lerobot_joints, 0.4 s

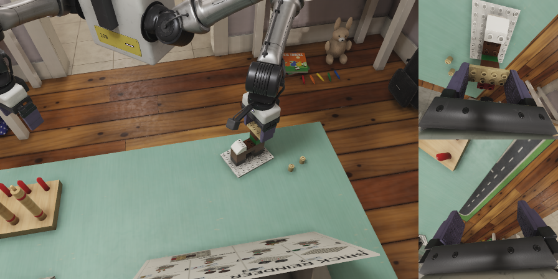R joints 104 -2 -83 66 -80 102 -111, 543 96 194, 0 0 -100, 0 -100 0, 94. L joints 37 130 -55 113 116 -70 -39, 220 628 116, 0 -1 -100, -46 -89 1, 63. Torso joints 83. Base. Camera 775 846 805, -51 -36 -78, -52 85 -5
{"right_j1.pos": 104.0, "right_j2.pos": -1.8, "right_j3.pos": -82.9, "right_j4.pos": 65.6, "right_j5.pos": -79.7, "right_j6.pos": 101.7, "right_j7.pos": -110.7, "right_grip.pos": 100, "left_j1.pos": 37.4, "left_j2.pos": 129.6, "left_j3.pos": -55.2, "left_j4.pos": 112.8, "left_j5.pos": 116.0, "left_j6.pos": -70.4, "left_j7.pos": -39.1, "left_grip.pos": 67, "t1.pos": 83.2, "forward.pos": 0.0, "left.pos": 0.0, "turn_left.pos": 0.0}

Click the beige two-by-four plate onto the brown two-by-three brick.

{"right_j1.pos": 104.1, "right_j2.pos": -1.8, "right_j3.pos": -82.9, "right_j4.pos": 65.5, "right_j5.pos": -79.7, "right_j6.pos": 101.8, "right_j7.pos": -110.8, "right_grip.pos": 100, "left_j1.pos": 37.2, "left_j2.pos": 129.7, "left_j3.pos": -54.7, "left_j4.pos": 112.5, "left_j5.pos": 116.0, "left_j6.pos": -70.9, "left_j7.pos": -39.1, "left_grip.pos": 56, "t1.pos": 82.9, "forward.pos": 0.1, "left.pos": -0.1, "turn_left.pos": 0.0}
